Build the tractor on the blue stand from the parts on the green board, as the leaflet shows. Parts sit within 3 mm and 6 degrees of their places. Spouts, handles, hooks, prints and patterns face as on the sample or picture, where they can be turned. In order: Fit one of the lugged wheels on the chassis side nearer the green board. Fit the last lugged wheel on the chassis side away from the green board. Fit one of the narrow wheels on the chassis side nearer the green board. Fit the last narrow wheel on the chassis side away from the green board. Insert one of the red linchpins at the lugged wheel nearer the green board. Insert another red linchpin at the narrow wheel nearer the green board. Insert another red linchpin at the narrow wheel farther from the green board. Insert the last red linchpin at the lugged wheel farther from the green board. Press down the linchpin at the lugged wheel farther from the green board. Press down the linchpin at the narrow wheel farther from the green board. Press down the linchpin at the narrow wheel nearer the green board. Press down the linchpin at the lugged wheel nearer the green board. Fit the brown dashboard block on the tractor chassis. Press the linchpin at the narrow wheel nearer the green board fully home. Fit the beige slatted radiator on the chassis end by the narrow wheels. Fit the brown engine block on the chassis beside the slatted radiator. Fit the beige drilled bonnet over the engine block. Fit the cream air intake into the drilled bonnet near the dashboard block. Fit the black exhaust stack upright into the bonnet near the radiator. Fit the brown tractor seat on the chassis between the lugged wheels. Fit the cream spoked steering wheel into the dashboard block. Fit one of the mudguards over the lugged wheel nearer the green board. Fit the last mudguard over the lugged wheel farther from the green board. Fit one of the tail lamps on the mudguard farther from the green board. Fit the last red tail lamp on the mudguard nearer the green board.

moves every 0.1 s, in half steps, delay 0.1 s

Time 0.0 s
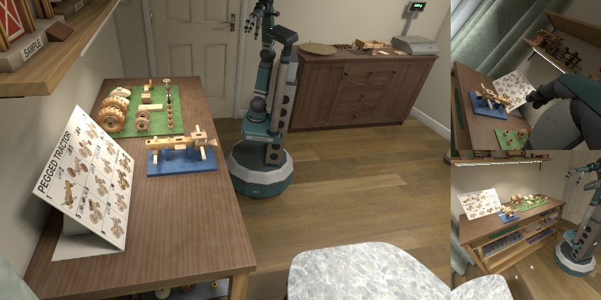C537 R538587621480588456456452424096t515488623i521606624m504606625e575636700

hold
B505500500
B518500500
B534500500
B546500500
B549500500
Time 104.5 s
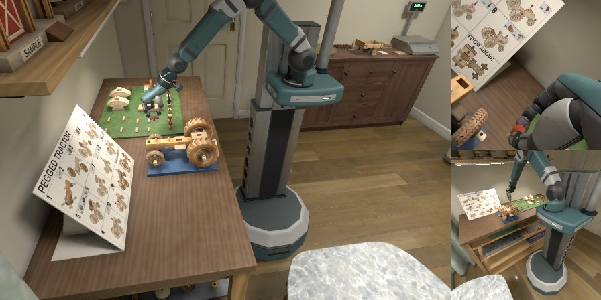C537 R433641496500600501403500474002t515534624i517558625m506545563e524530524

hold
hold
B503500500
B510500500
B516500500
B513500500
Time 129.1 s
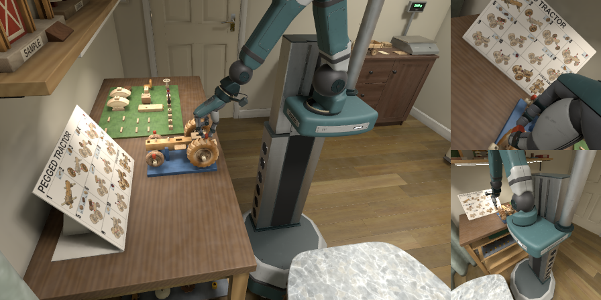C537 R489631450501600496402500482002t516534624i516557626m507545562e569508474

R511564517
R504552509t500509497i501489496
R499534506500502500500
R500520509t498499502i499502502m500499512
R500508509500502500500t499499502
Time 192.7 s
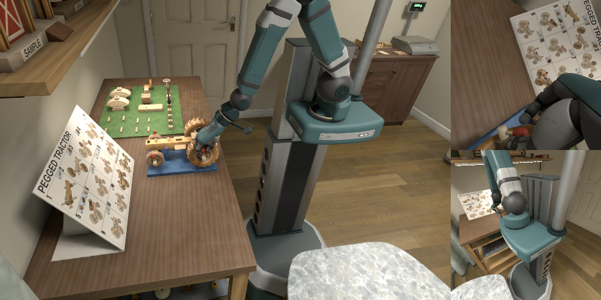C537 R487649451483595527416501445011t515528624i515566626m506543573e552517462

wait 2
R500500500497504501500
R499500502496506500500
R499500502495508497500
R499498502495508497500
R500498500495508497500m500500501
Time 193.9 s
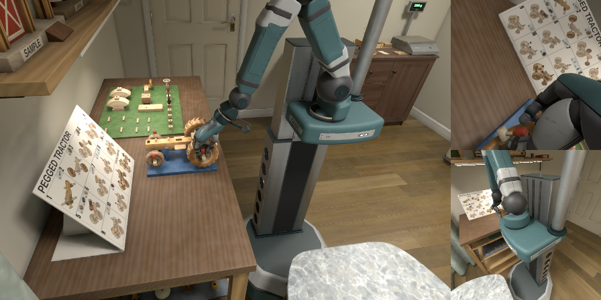C537 R487649451488597521411499455011t515529624i515565626m506543574e552517463

R499498502495506497500
R499498502496506498500
R499500502495508497500
R500500500494508499500
R500500500494508499500
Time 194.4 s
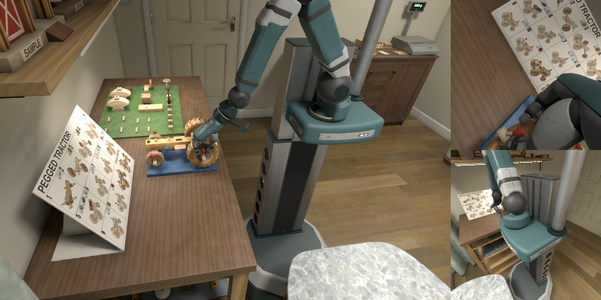C537 R486649452492598517408499461011t515529624i515565626m506543574e552516463

R499498502495508497500
R499498502495508497500
R499498502496506498500
R499500502496506498500
R499500502495508497500
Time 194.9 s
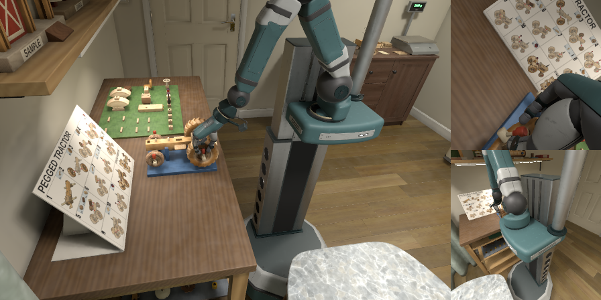C537 R486648452495599513406499467011t515529624i515565626m506543574e552516463

R500500500494508499500
R499498502496506500500
R499498502496506498500
R499498502496506498500
R499500502496506498500
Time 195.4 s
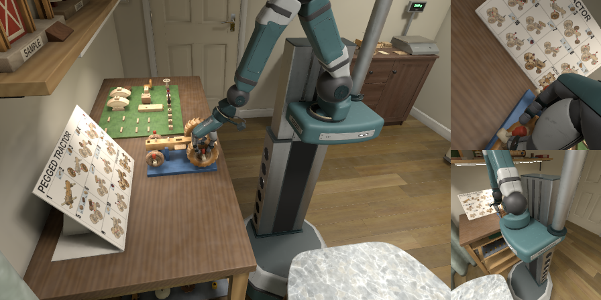C537 R486648452497600509404499474011t515529624i515565626m506543574e552516464

R499500502496506498500
R499500502496506498500
R499498502496506498500
R500498504496506498500
R500500504496506500500
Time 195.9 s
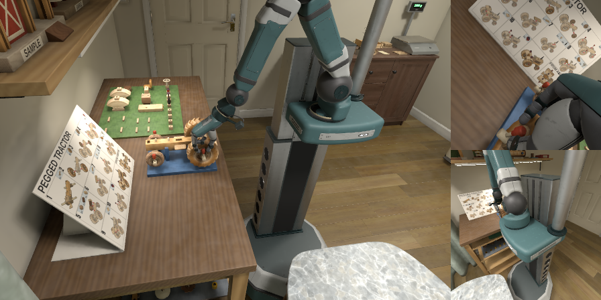C537 R486648452499600506402500479011t515529624i515565626m506543574e552516464

R499500502496506500500
R499500502496504498500
hold
R499500502500502500500
hold
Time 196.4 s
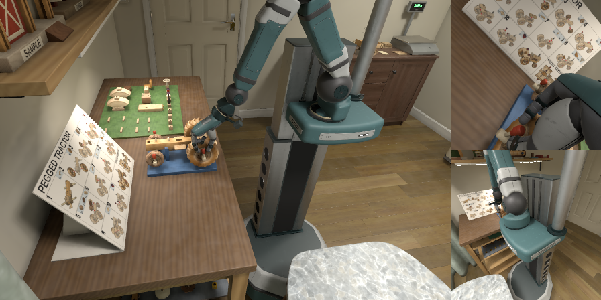C537 R486648453500600504402500483011t515529624i515565626m506543574e552516464

R500500500500500500500
Rt500505500i500494500
hold
Rt500505500i501493500
R499500502t500505500i501493500
Rt500501499i500497499
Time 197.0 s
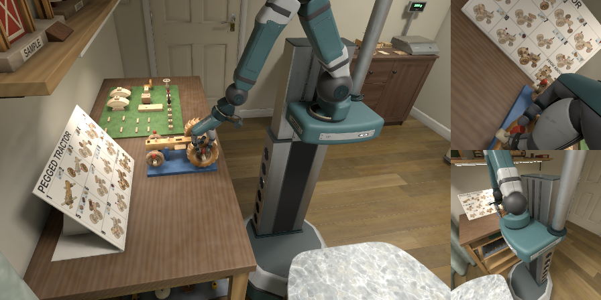C537 R486648453500600504401500483004t515533625i515560626m506543574e552516464

Rt501504499i501494498m500500499
Rt501509497i502491496m500500497
Rt501512496i502490496
Rm500500497
R500500500i501490497m500500497
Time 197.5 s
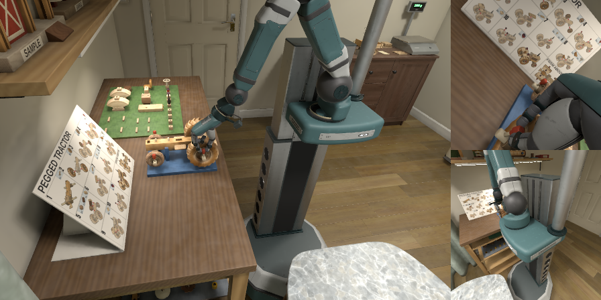C537 R486648453500600504401500483002t515533624i516557625m506543572e552516464

Rt501511497m500500497
R501500498m500500497
hold
R503502499m500500497
R504502497
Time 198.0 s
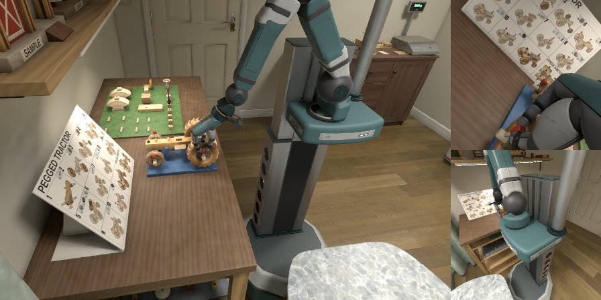C537 R486648453500600504401500483001t515534624i516558626m506544568e552516464

hold
R502502496t501510497i502489496m500500497
hold
hold
Rm500501499
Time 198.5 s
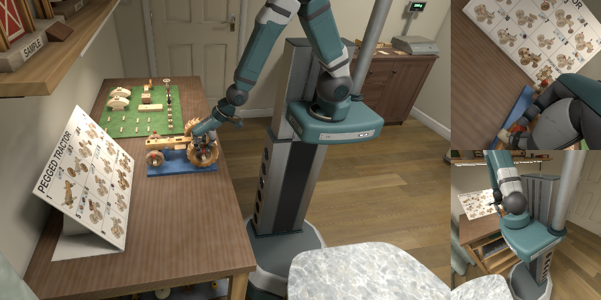C537 R486648452500600503402500483001t515534624i516558626m507544564e552516464

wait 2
R501502498
R501502498500498500500
R501502498
R501502498
hold
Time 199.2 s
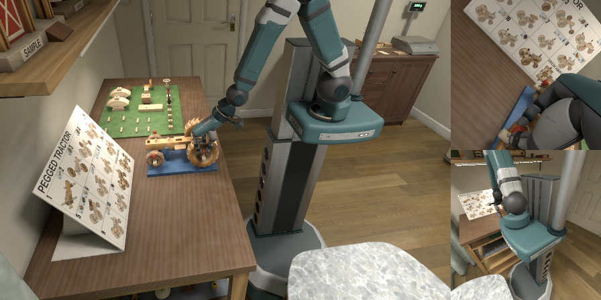C537 R486648452499600504402500482002t515534624i516558625m507545563e552516464

hold
Rt501505499i501495499
Rt501500500i500500501
Rt500498500i500502500
Rt500496500i499504499
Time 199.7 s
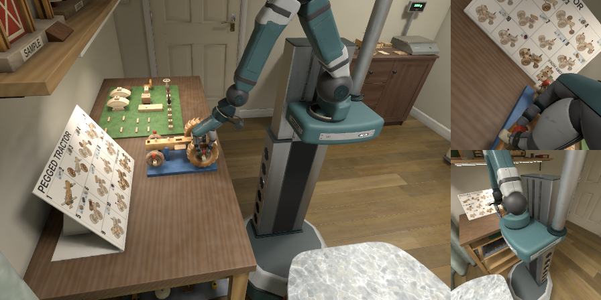C537 R486649452500600504402500482003t515534624i516559626m507545563e552516464

Rt500496500
Rt500497500
Rt500499500i500503500m500499504
Ri500502500
R500492500m500498505
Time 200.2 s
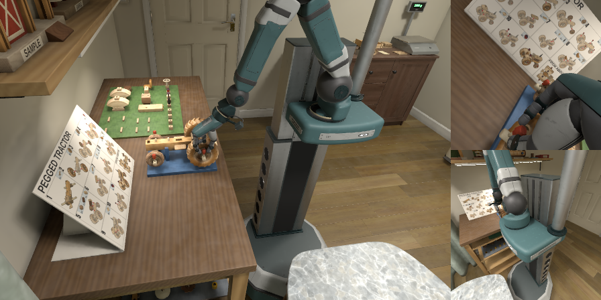C537 R487649452500600504402500482009t515530624i515563625m507544564e552516464

R500478500m500500506
R500468500
R500466500m500501504
R500476500
R500488500m499500502
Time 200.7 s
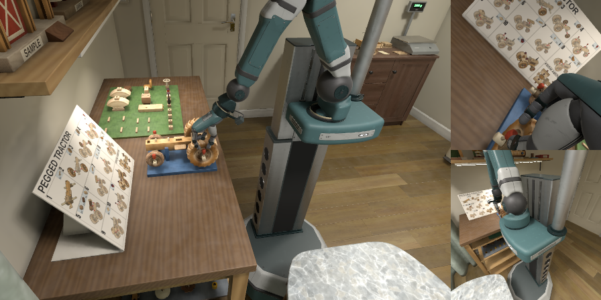C537 R486643452500600504402500482009t515530624i515565625m507543572e557514465

hold
hold
R501484498508490502500m500500501
R500468496516476504500
R500472491527460505500
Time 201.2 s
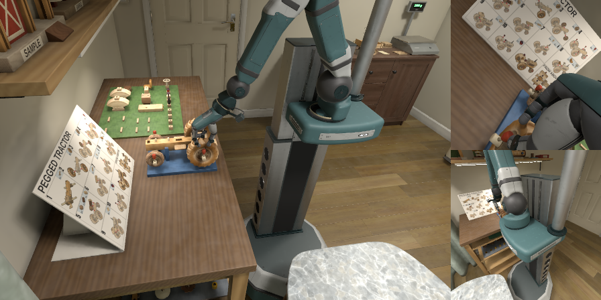C537 R486641452499600505402500479009t515530624i515565625m506543574e560512465

R501486489535448507500
R499496488538442509500
R501500489540440510500
R501502489539440512500
R503502490541440512500
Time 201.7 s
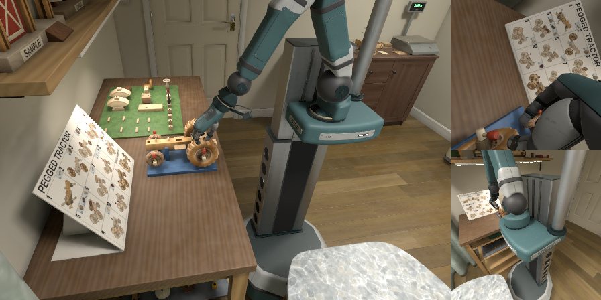C537 R486636451484593531421507439009t515530624i515565625m506543574e563511464

R503504490541442512500
R503504490541442512500
R504504493541442512500
R504504493543442513500
R503504495543444513500
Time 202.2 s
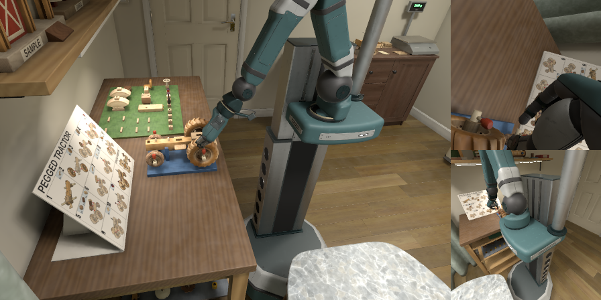C537 R485637449455577546456526414009t515530624i515565625m506543574e563511462

R504506497543444513500
R502506496544444516500
R502504496544444516500
R501504498544446516500
R500504500545446517500
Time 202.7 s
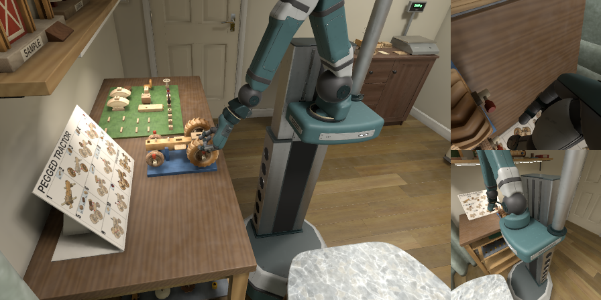C537 R485637447421549537499560420009t515530624i515565625m506543574e561512460

R500504500546446515500
R500504500548446516500
R499504502547448518500
R499506502547448518500
R501512503544454514500
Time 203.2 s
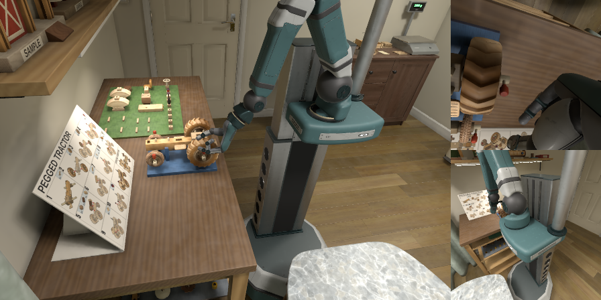C537 R484637446404525509518588457009t515530624i515565625m506543574e557514459

R503518504538460513500
R504530502523476508500
R504536502
R502524501502498501500
R500508500
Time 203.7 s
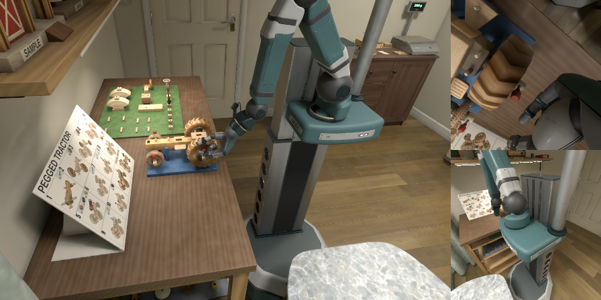C537 R485643446402517487518598487009t515530624i515565625m506543574e549519457

hold
hold
Rt500495500i505512500m500493499
Ri505515501
Ri504515501m499493500
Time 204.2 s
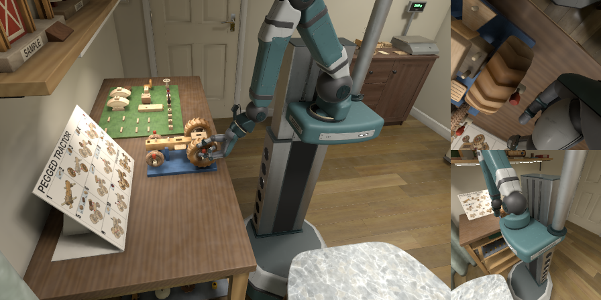C537 R485644446402516487518598488010t515529624i516567625m506542574e548520457

Ri502516500m499496502
Ri501511499m500498502
hold
hold
hold
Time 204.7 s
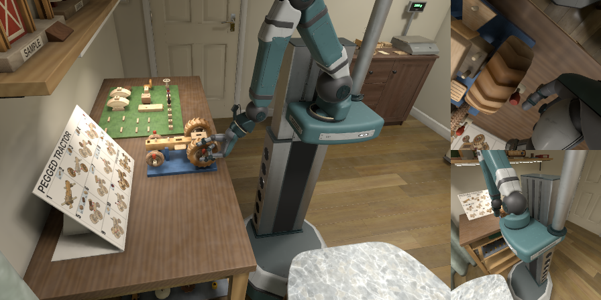C537 R485644446402516487518598488022t515525624i521589625m506534576e548520457

hold
R510518503
R520534506
R520540506
R514532503
R508520502
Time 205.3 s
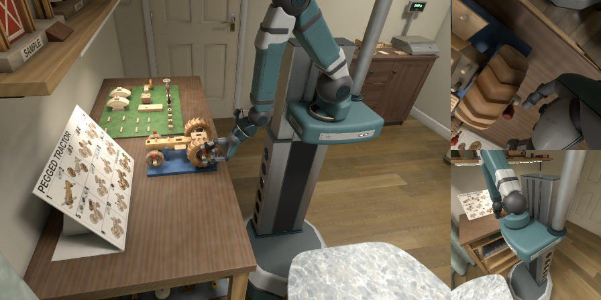C537 R487649446402516487518598488022t515525624i521589625m506534576e543524456

hold
hold
hold
R499496511498504499500
R498496521497508501500
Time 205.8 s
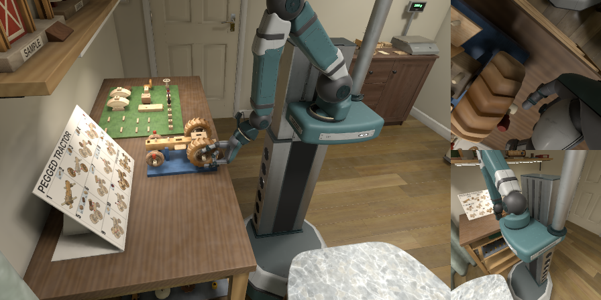C537 R488652447402516487518598487022t515525624i521589625m506534576e540526455

R496496525499508502500
R495498522500506500500
R497498514
hold
hold
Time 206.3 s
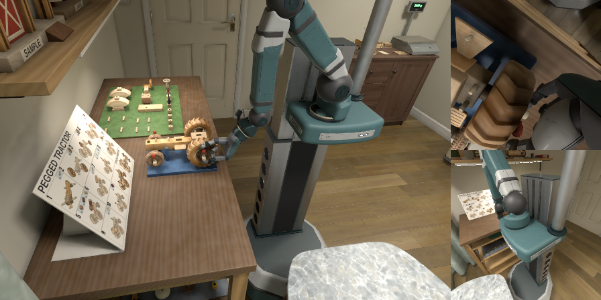C537 R488651452402516492517598486022t515525624i521589625m506534576e541525458

hold
Rt500514500i500493500
Rt501519499
hold
Rt502520496i500492500
Rt504527491i500488500
